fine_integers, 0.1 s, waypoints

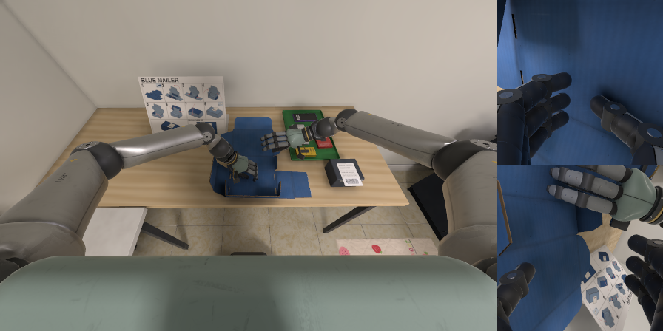R 595 -96 141, 2 86 -52, -35 49 80, 94, tips 0 -57 145, 23 55 147, 0 55 147, -23 55 147. L 517 -9 28, -1 -50 -87, 4 87 -50, 19, tips 0 19 144, 23 -18 146, 0 -18 147, -23 -18 147. Base. Head 0 56. Camera 125 -1 697, 56 0 -83, 0 -100 0
59467,-9610,14053,-4415,25432,14299,9402,0,-5675,14537,2303,5511,14653,0,5498,14678,-2303,5501,14678,51671,-852,2812,602,30307,-8058,1937,0,1923,14401,2303,-1751,14641,0,-1783,14674,-2303,-1828,14672,0,0,0,-15,9773

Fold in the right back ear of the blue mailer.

60080,-9595,10729,-4407,25471,14265,9455,0,-5718,14531,2303,5507,14722,0,5533,14674,-2303,5535,14674,51579,-768,2339,523,30414,-7968,3007,0,2959,14706,2303,-1751,14643,0,-1757,14592,-2303,-1749,14591,0,-15,-3,-153,9724
